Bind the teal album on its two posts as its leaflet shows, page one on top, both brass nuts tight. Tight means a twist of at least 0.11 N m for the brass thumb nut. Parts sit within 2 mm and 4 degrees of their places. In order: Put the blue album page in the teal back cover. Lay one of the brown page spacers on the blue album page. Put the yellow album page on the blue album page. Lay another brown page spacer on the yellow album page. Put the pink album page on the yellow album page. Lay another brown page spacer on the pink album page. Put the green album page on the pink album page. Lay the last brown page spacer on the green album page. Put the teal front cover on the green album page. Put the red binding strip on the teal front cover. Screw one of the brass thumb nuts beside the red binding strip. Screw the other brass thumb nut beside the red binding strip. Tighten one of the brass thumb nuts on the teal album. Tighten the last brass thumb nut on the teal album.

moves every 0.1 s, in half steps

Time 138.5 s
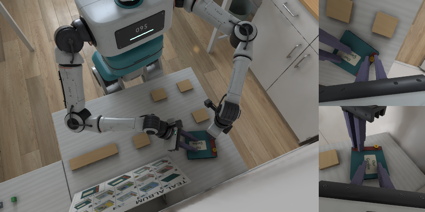C566 R545751316574566489485500401035e422718332 L564751328500600500565500576016e580667400

hold
L500500500500504500500
hold
hold
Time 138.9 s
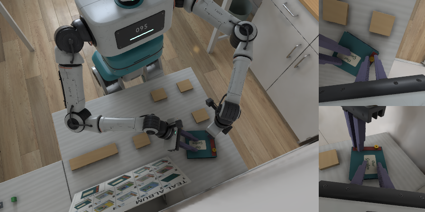C566 R545751316574566489485500401035e422718332 L564751328500600499571500570016e580667400

R498500501
R498494501
R500492500 L500500500500492500500
L500500500500482500500
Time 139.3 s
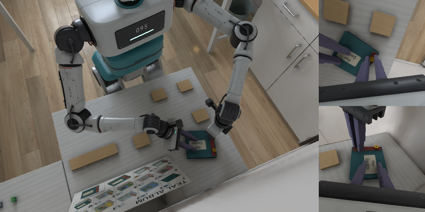C566 R545750316573567489485500401035e422718332 L564751328500600500568500573016e580667400

L500500500500472500500
L500500500500466500500
L500500500500466500500
L500500500500466500500
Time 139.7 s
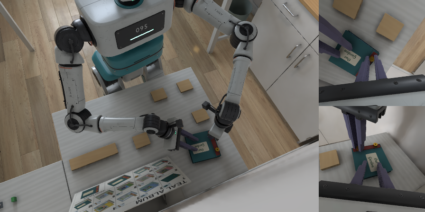C566 R545750316573567489485500401035e422718332 L564751328500600500552500586016e580667400

L500500500500470500500
R500502500 L500500500500478500500
R500506500 L500500500500488500500
R500512500
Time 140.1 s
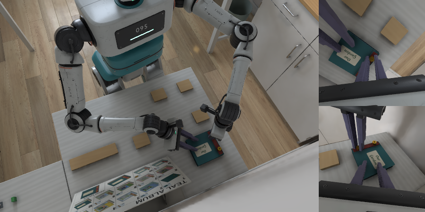C566 R545751316573567489485500401035e422718332 L564751328501600500536500593016e580667400

R500512500
R499514498
R497514499
hold
hold
